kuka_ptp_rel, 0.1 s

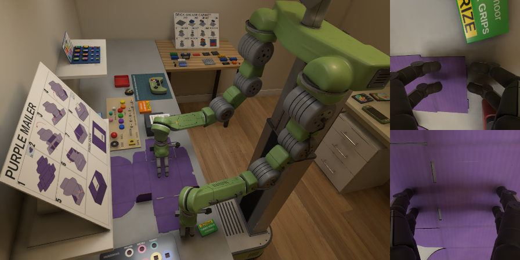R joints -13 -4 36 63 141 116 65, 483 -101 794, 0 0 -100, 0 100 0, 126, tips 19 -74 146, 18 74 146, -18 74 146, -18 -74 146. L joints 11 -13 34 77 146 124 30, 430 227 793, -2 -16 -99, 13 98 -16, 40, tips 18 28 131, 18 -27 130, -18 -27 130, -18 28 131. Torso joints 762. Base. Camera 607 677 1767, -25 -69 -68, -96 24 11

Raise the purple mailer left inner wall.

R: GRIP(117.6)
L: PTP_REL {A1 0.04, A2 0.20, A3 -0.04, A4 -0.18, A5 0.01, A6 -0.02, A7 -0.03}
L: GRIP(39.8)
